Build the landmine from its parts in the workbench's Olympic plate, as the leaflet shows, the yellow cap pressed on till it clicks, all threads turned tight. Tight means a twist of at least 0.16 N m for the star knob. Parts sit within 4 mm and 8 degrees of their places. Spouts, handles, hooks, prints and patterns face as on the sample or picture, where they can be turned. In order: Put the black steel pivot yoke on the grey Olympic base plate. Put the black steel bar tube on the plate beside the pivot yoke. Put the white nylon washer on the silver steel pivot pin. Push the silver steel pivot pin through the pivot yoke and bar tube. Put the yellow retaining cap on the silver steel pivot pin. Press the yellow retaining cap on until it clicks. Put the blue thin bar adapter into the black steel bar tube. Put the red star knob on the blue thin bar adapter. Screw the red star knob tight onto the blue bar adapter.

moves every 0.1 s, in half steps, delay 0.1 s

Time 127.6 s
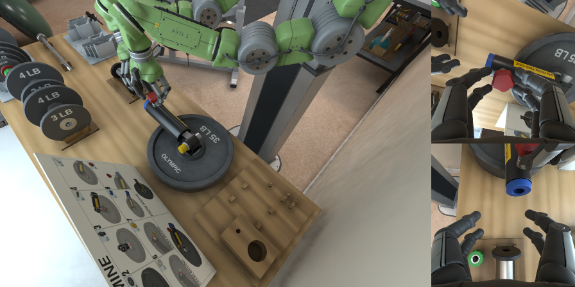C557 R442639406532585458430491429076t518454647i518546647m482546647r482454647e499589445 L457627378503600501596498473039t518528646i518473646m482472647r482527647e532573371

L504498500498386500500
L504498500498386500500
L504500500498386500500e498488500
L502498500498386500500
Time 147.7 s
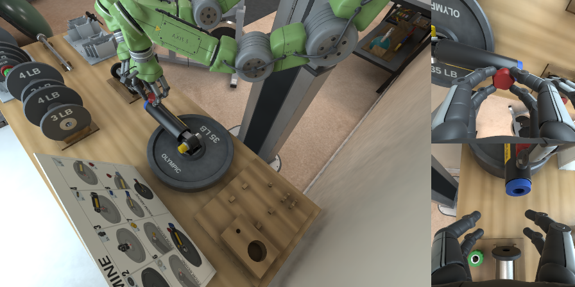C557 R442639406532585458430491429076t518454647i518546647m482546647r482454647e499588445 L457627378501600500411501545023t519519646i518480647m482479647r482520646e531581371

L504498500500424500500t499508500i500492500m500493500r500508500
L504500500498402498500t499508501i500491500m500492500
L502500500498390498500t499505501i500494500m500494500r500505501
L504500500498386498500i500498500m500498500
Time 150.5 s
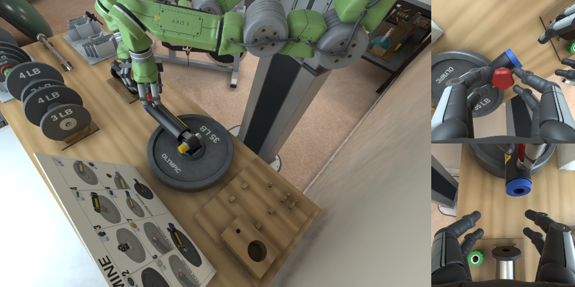C557 R442639406532585458430491429076t518454647i518546647m482546647r482454647e499589445 L457627378502600501476500597035t518525646i518474646m482474646r482525647e533561371

L504500500500460500500t500496500i500505500m500504500r500495500
L504498500500480500500t500496500i500505500m500504500r500495500
L502498500500496500500t500496500i500505500m500504500r500495500
L502498500500508500500t500501500i500505500m500504500r500495500
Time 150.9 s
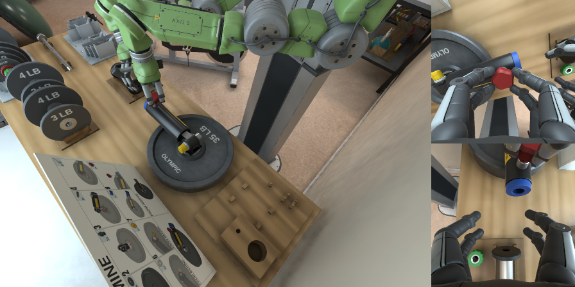C557 R442639406532585458430491429076t518454647i518546647m482546647r482454647e499589445 L457627378502600501458500591026t518521647i518479647m482479646r482520647e533561371

L502498500500526500500t500501500i500499500m500504500r500495500
L504498500500546500500m500504500r500500499
L502500500502572500500m500501500r500500499
L502500500502594500500t500489497i500518494m500514495r500483494
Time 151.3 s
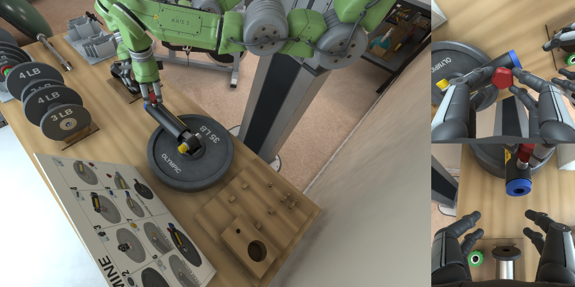C557 R442639406532585458430491429076t518454647i518546647m482546647r482454647e499589445 L457627378502600501487500599029t518522647i518477647m482482646r482519647e533562371

L502498500502604502500t500479491i500534485m500528486r500468485
L502498500504606502500t500472486i500543476m500538477r500461477
L502498500504606502500
L500496502502606500500m500535479
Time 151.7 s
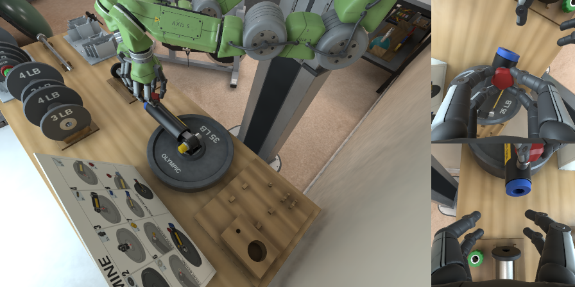C557 R442639406532585458430491429076t518454647i518546647m482546647r482454647e499589445 L457628377502600501557498582022t519518645i518480646m482486645r482514645e533565371

L502496504502608500500
L502496504502608502500
L502496502504606502500
L502496502504606500500
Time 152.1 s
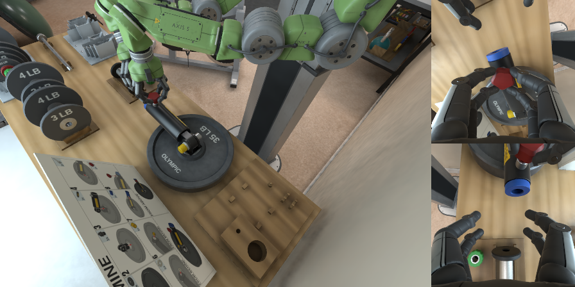C557 R442639406532585458430491429076t518454647i518546647m482546647r482454647e499589445 L457628377502600500598498521022t519518645i518480646m482486645r482514645e533568371

L502496500502606500500
L502496500502606500500
L502496500502606500500
L504496500502604500500
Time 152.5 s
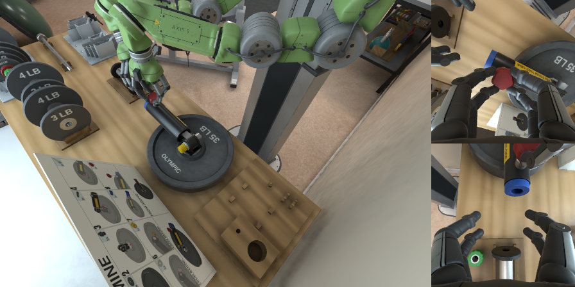C557 R442639406532585458430491429076t518454647i518546647m482546647r482454647e499589445 L457628378502600500586498449022t519518645i518480646m482486645r482514645e533570371

L504496500502586500500
L504496500502564500500
L504496500502544498500t499477489i501537480m501530483r501467481
L504496498502530498500t499474487i501541477m501533480r501464478
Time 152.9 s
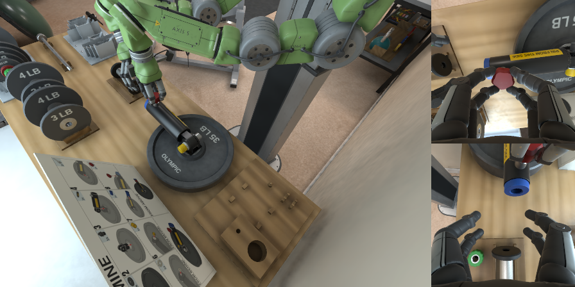C557 R442639406532585458430491429076t518454647i518546647m482546647r482454647e499589445 L457628378502600500552499414022t520518645i518480646m482486645r482514645e533572371

L504496498500524500500i501541476m501533480r501464478
L504496498500522500500i501541477r501464478
L504496498500522500500t498475487m501532480r501465478
L504496498500520500500
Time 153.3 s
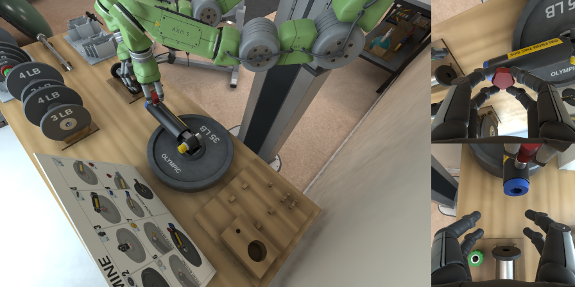C557 R442639406532585458430491429076t518454647i518546647m482546647r482454647e499589445 L457628378502600501538500407022t520518645i518480646m482487645r482513645e533573371

L504496498500514500500
Li501541476m501532481r501465478
hold
hold
L504496496498508498500i501541476m501532481r501465478
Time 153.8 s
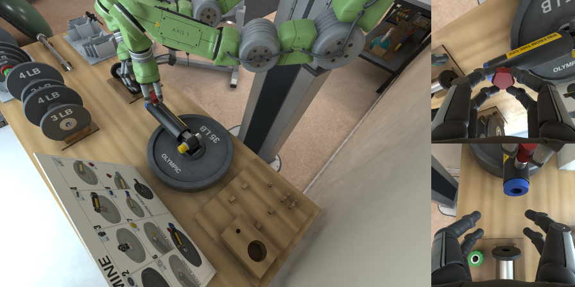C557 R442639406532585458430491429076t518454647i518546647m482546647r482454647e499589445 L457628378502600501532500405022t520518645i518480646m482487645r482513645e533573371

L504496496500516498500i501541476m501532481r501465478
L504496496500518500500i501541476m501532481r501465478
L506496498500518500500i502541476m502532481r502465478
Lt497475487i502541476m502531481r502465478
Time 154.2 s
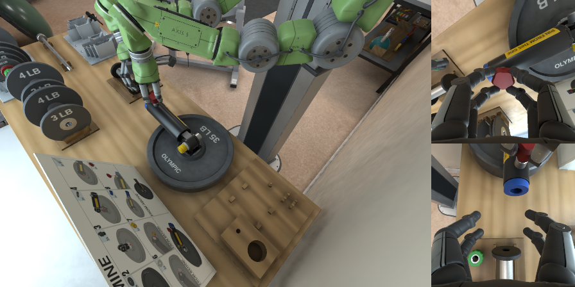C557 R442639406532585458430491429076t518454647i518546647m482546647r482454647e499589445 L457628378502600501523500403022t521517645i518480646m482488645r482513645e533573371

Li502541476m502531481r502465478
L504494496i502541476m502531482r502465479
Li502541476m502531482r502465479
Li502541476m502531482r502465479
L502494494i502541476m502531482r502465479
L499494492i502541476m502531482r502465479
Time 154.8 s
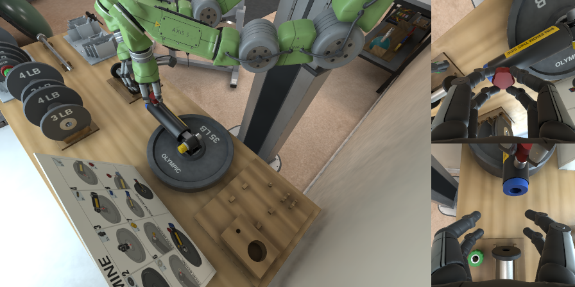C557 R442639406532585458430491429076t518454647i518546647m482546647r482454647e499589445 L457628378502600501522500402022t521517645i518480646m482488645r482513645e532573371

L499494492i502541476m502530482r502465479
L499494492i502541476m503530482r503465479
Li503541476m503530482r503465479
Li503541476m503530482r503465479
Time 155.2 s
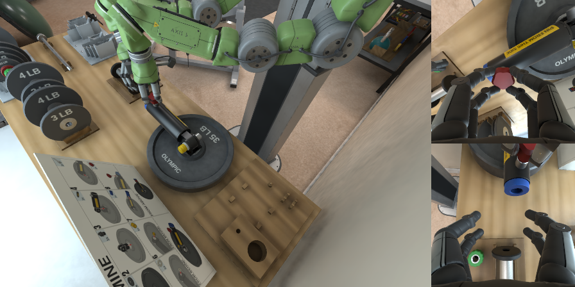C557 R442639406532585458430491429076t518454647i518546647m482546647r482454647e499589445 L456628377502600501522500402022t521517645i518480646m482488645r482513645e532573371

Lt496475487i503541476m503530482r503465479
Li503541476m503530482r503465479
Li503541476m503530482r503465479
Li503542476m503531482r503466479
Li503542476m503530482r503466479
Li503542476m504530482r503465479
Li503542476m504530482r504465479
Li504542476m504530482r504466479
Lt498481491i503533483m503524487r503473485
Lt499493497i501512496m501509496r501490496
Lt500501500i500500501m500499500r500501500
L502492496i500499500m500499500r500501500
Lt499502500m500499500r500501500
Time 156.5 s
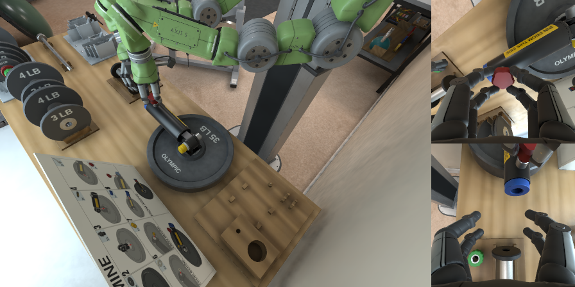C557 R442639406532585458430491429076t518454647i518546647m482546647r482454647e499589445 L456627377502600501521500402026t522519645i518476647m482485646r482515646e531573371

Lt499503500i500500499m500499500r500502500
Lt499506500i500497499m500493500r500507500
L504492500t498514500i500491499m500484500r500515500
L504486500t498513501i500489499m500481500r500515501
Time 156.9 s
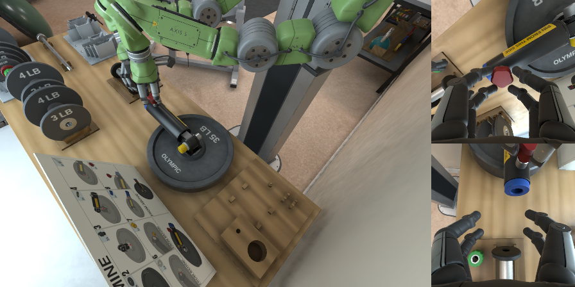C557 R442639406532585458430491429076t518454647i518546647m482546647r482454647e499589445 L456626377502600500520500402039t520526646i518472647m482478646r482522646e531573371

L504474498t499507501i500492500m500488501r500511501
L506460498i500499500m500496500
L507446493t499499500
L511440491m500501500
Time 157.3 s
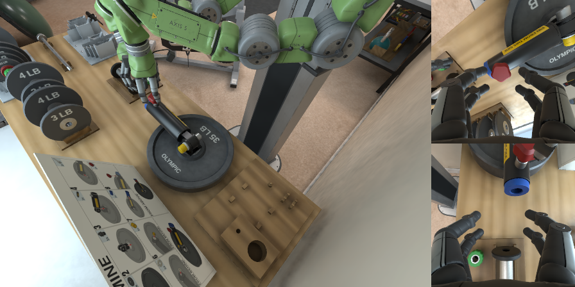C557 R442639406532585458430491429076t518454647i518546647m482546647r482454647e499589445 L457619376502600500520500402052t519533647i518466646m482467646r482532647e531569371

L513440489r500501500
L513448491
L509460491
L507474493
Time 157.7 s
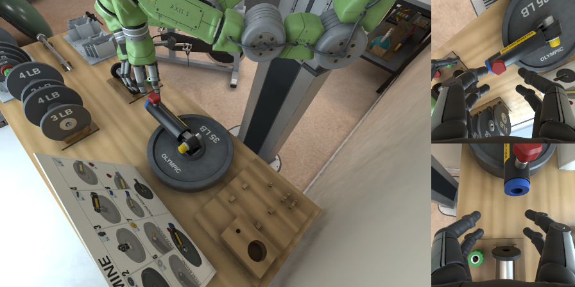C557 R442639406532585458430491429076t518454647i518546647m482546647r482454647e499589445 L458609374502600500520500402051t518533646i518466646m482467646r482533647e532564370

hold
L504496500
hold
hold
hold
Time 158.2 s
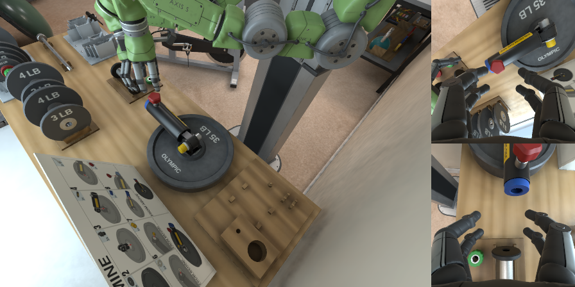C557 R442639406532585458430491429076t518454647i518546647m482546647r482454647e499589445 L459607374502600500520500402051t518533646i518466646m482467646r482533647e532563370

R503502490 L506498498
R502508476 L507498493
R503516458 L511496489
R505520443 L515496487
R511520437 L517494485
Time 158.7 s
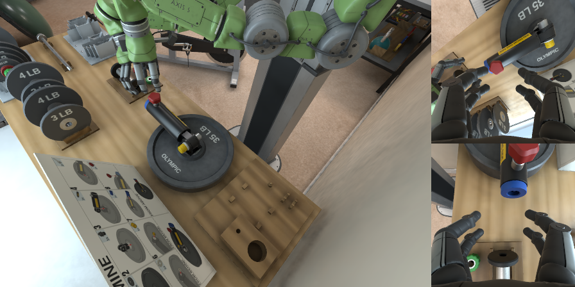C557 R442641400532585458430491429076t518454647i518546647m482546647r482454647e497590443 L460607373502600500520500402051t518533646i518466646m482467646r482533647e534563369

R515518441 L519496484
R520514452 L519494484
R521508464 L519496486
R514502475 L513496489
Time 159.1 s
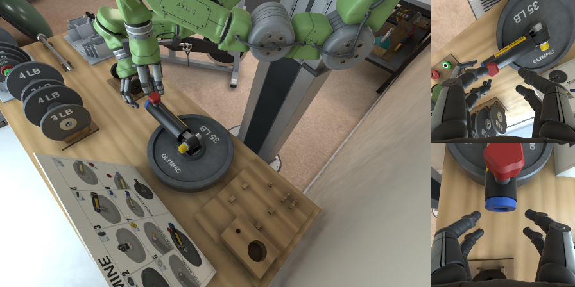C557 R445645388532585458430491429076t518454647i518546647m482546647r482454647e498592441 L463606370502600501520500402051t518533646i518466646m482467646r482533647e537563368

R505500484 L509498493
R497500490 L506498496
hold
R498498502t500501500
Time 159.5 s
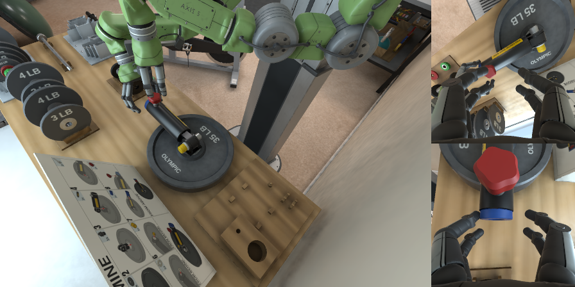C557 R446645385532585458430491429077t518453647i518546647m482546647r482454647e498592440 L464606368502600500520500402051t518533646i518466646m482467646r482533647e538563368

R501496508
R496492520
R491490533
R486484547
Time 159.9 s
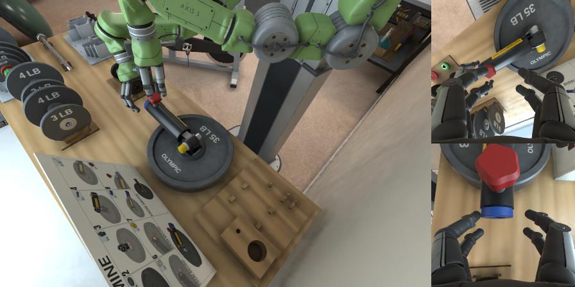C557 R445645388532585458430491429076t518454647i518546647m482546647r482454647e498591441 L464606368502600500520500402051t518533646i518466646m482467646r482533647e538563368

R487480557
R491476563
R499478560
R504480548
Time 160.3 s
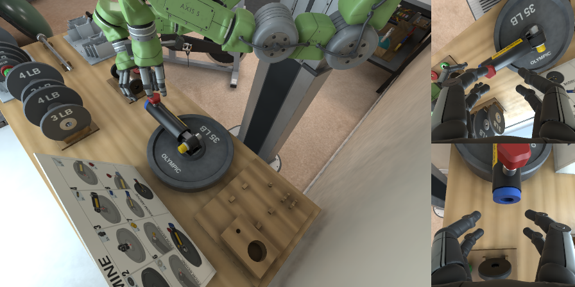C557 R442641400531585457430490429076t518454647i518546647m482546647r482454647e498589444 L464606368502600500520500402051t518533646i518466646m482467646r482533647e538563368

R507486532
R505492516
hold
R502500500
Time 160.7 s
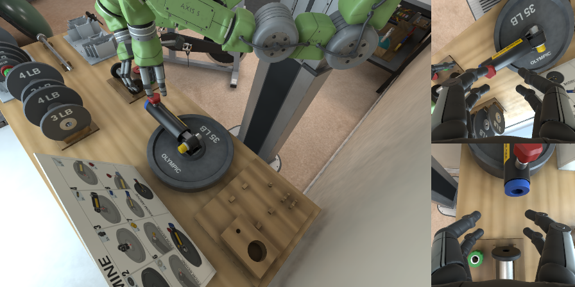C557 R442638406531585458430490429076t518454647i518546647m482546647r482454647e499588445 L464606368502600500520500402051t518533646i518466646m482467646r482533647e538563368

hold
hold
hold
hold
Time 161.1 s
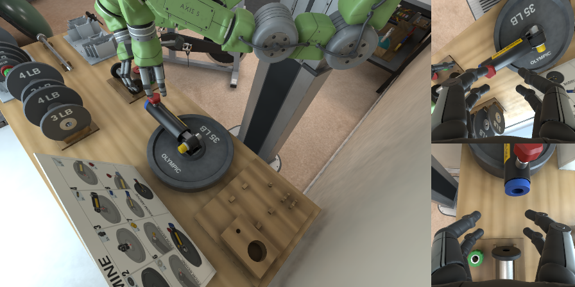C557 R442639406532585458430491429076t518454647i518546647m482546647r482454647e499588445 L464606368502600500520500402051t518533646i518466646m482467646r482533647e538563368

hold
hold
hold
hold
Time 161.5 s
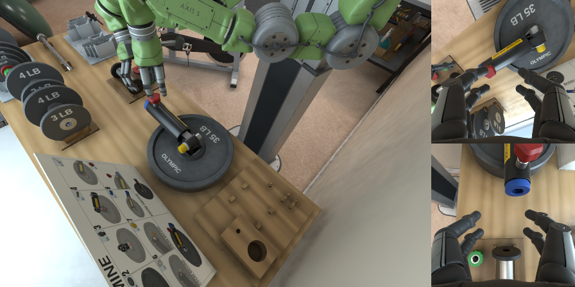C557 R442639406532585458430491429076t518454647i518546647m482546647r482454647e499588445 L464606368502600500520500402051t518533646i518466646m482467646r482533647e538563368

hold
